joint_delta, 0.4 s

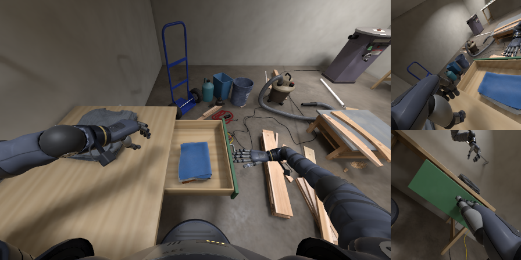R joints 38 39 -60 35 139 -82 -125, 478 -289 677, 1 50 -87, 3 87 50, 28, tips 55 104 75, 27 141 100, 4 152 102, -18 145 98, -40 123 85. L joints 72 83 -79 143 53 -44 41, 422 200 993, 21 -14 -97, -82 51 -25, 34, tips 15 -23 125, 21 -72 125, 4 -72 125, -12 -72 122, -27 -74 109. Torso joints 682. Base. Head 0 49. Camera 128 0 1391, 66 0 -75, 0 -100 0

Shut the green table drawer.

R487505505551495536522501t500500500i500503496m501501500r500501499l500500500 L500501500500500500500501t500500500i500500500m500500500r500500500l500500500 B500500500
